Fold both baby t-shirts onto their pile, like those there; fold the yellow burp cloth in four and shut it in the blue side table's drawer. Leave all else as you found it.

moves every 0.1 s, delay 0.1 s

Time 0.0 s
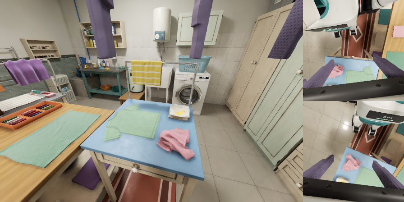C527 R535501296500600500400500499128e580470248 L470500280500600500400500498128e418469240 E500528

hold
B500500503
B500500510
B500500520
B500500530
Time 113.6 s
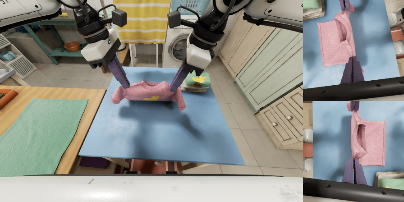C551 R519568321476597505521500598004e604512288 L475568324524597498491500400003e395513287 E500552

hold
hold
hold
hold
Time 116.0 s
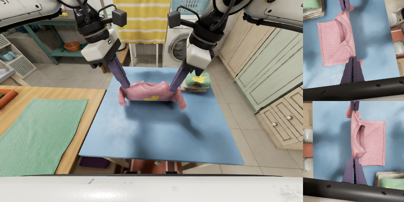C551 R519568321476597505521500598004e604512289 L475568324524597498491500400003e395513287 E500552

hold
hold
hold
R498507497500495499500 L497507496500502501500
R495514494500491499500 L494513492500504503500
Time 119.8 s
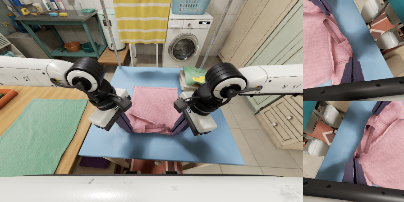C551 R523600290477597494476500597004e613527285 L477600292519598492462500407003e390525286 E500552

R501500496 L498500496
R501500496 L499500495
R502500494499500500500 L499500494498500500500
R502499490497499500500 L498499491497501500500
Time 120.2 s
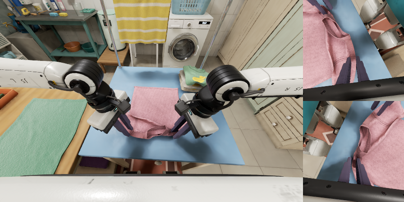C551 R523600288477597494476500597016e613527284 L476600290519598492462500407017e389525286 E500552

R501498489496499500500 L497498489497501500500
R501498489496500500500 L497498489497500500500
R502499489497500500500 L497499489496500500500
R503499489497500500503 L497499489496500500500
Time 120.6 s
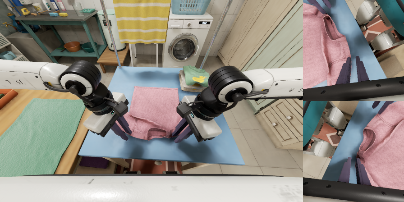C551 R524600283477597489475505597016e614528284 L475600285519597487462496408017e388525284 E500552

R503497490496499500500 L497497490497500500500
R503495491496499500505 L496494492497501501505
R505491493498500498500 L495491494498501502500
R506487495499500497503e498489500 L493487496499500504508
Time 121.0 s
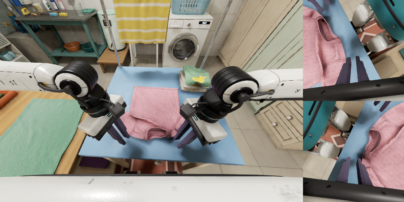C551 R525598279477596484475510596021e616528282 L474598281519597482461491408017e387525283 E500552

R507485498499499496500e497487501 L492485499499500504500
R508485502499500496500e498489500 L492485503499500504500
R508487508500503496500e499490499 L493487508501496504500
R509489512502506495500 L494489512503493504500
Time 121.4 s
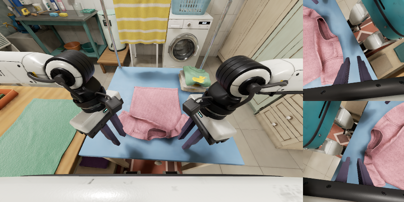C551 R528592278482597483475513596024e615523282 L470592281513597481462487408025e387521283 E500552

R509491514503508495500 L493491515503491504500
R508493517503508495503 L493493517503491504503
R508493518503508495500 L493493519504491504500
R508493518503508496504 L494493519504491503500
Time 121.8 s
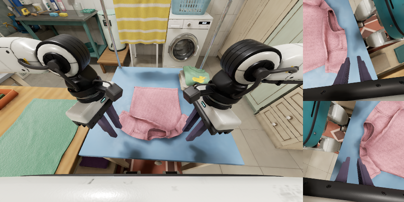C551 R532588284487598488486510599024e615520282 L467588287510599487474489404025e387518282 E500552

R508493517503507496500 L494493518504491503500
R508493518504507495500 L493493519504490504500
R508492518504508495500 L493493518503490504500e504490500
R508493518503508495500 L493493518503491504500
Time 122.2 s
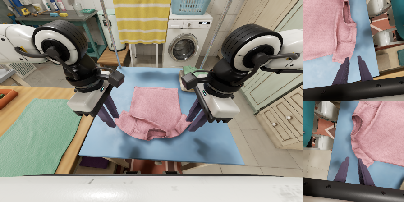C551 R536585292493600494499506600028e614517282 L464585295506600494489494401028e387516282 E500552

R508493518503508496500 L494493518504491504503
R507493517503507496503 L494493517504492503500
R505496510502504497500 L496495511502495502500
hold
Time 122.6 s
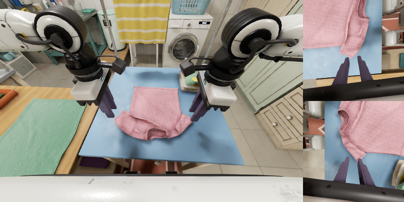C551 R539582300499600499511501599028e612514282 L461581303501600499503499400028e389512282 E500552

hold
hold
hold
hold
R499506502500505500500 L501507500500493500500
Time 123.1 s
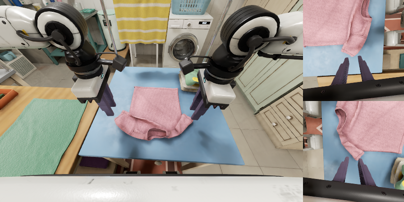C551 R540581301500600500512500599031e612514283 L461581304500600499505499400031e389512282 E500552

R499513504500511500500 L501514500500485500500
R499516505500512500500e499502502 L501516500500483500500
R498515505500512500500 L501516500500483500500
R498514505500512500500 L502516500500483500500
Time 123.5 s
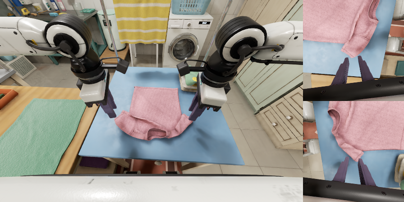C551 R539586302500600499524500597031e612515283 L461586304500600499522499403031e390513283 E500552

R499515505500512500497 L501516501500484500500
R499515506501512500500 L502515501500484500500
R498515505500512500500 L501515500500483500500e501502502
R498515505500511501500 L501515500501483500500e502501502
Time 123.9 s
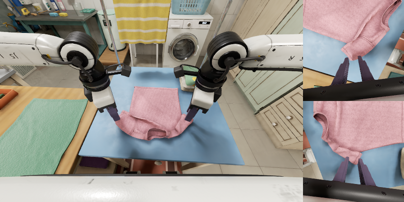C551 R539593305501600500542500591028e610517285 L462593304500600499547499412031e390516285 E500552

R499515505501511500500 L501515501501483500500
R499515504500512500500 L502515501500483500500
R498514505500511500500 L501515500500485500500
R499511503500507500500 L501511500500491500500
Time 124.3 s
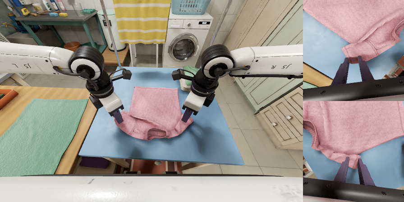C551 R538599307500600500558500581028e609520287 L463600305500600499568500427031e391517286 E500552

R500507501 L500507500
R500505500 L500505500
R500505500500500500495 L500505500500500500493
R500503499 L501503499
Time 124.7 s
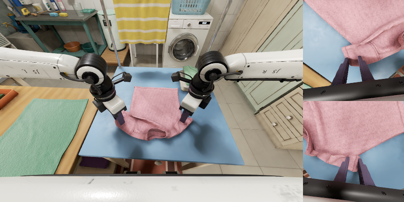C551 R538603308500600499563500578028e608522288 L463604305500600499574500433031e392519287 E500552

R499502499500500500490 L502501499500500500490
R499502498 L502501498500500500490
R499502498500499500490 L502501498500500500490
R499502499500500500495 L502501498
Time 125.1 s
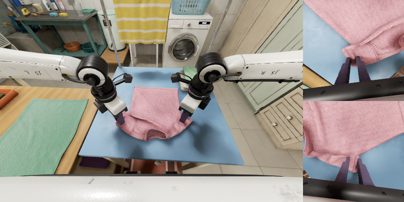C551 R537604307500600499563500577018e608522288 L463604304500600500574500433021e392520287 E500552

R499502498500500500491 L502501498500501499490
R500502498500500500493 L502501498500501499491
R500502499 L502501498500500500495
R500502499
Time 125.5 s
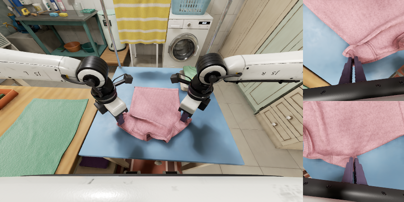C551 R537604307500600500563500577005e608522288 L464604304501600500574500433008e393520287 E500552

hold
hold
hold
L500501500499500500490
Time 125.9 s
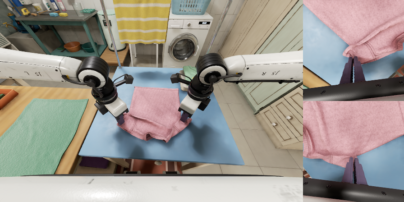C551 R537604307500600500563500577005e608522288 L464604303500600500574500433005e393519288 E500552

hold
hold
R501498498 L500500499500499499500
R502493496500499499500 L499497497499498498500
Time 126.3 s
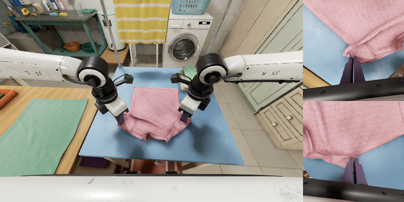C551 R537604307500600500563500577004e608522288 L464604303500600499574500433004e393520288 E500552

R503489493 L498495496498497498500
R504487491500499500500 L498494495498496498500
R506489491 L498494495498496498500
R506491489 L498494494498497498500
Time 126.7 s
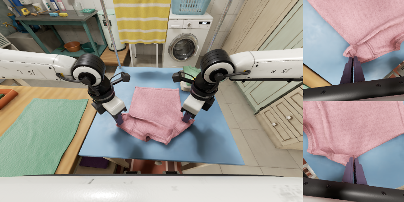C551 R538599304500600500562500578004e610520286 L464602302503600498577496437004e390519286 E500552

R506492488 L497495493498497498500
R507494487500499500500 L497497493498496498500
R507497486e508496491 L497498493498496497500
R507499486 L497498492499496498500
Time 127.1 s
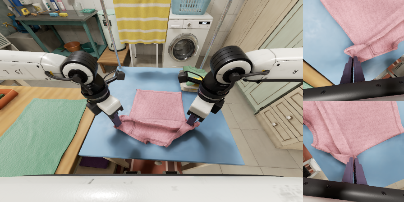C551 R541596299500600500562500579004e614519283 L463600299507600495580492441004e387520283 E500552

R507502487499499499500 L496499492499496498500
R507504488 L496501493498497498500
R506506489 L497502494497497498500
R506508490 L497503495498496498500
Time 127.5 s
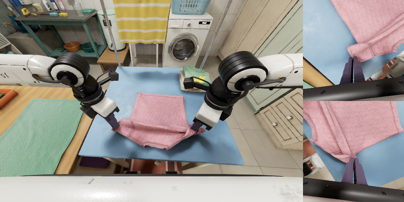C551 R544596293500600500561500579004e617519280 L461600295511599494583487446004e383521279 E500552

R505509492500499500500 L498503496498496498500
R504510494 L498504497498496498500
R503508496 L498504498
L498502499
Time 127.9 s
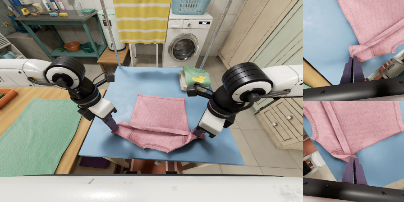C551 R545600289500600500560500580004e619521278 L461601294515598491586482451004e380522276 E500552

hold
hold
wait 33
R499502501 L501502501
R498504502500500499509 L503503502500500500510e504498504
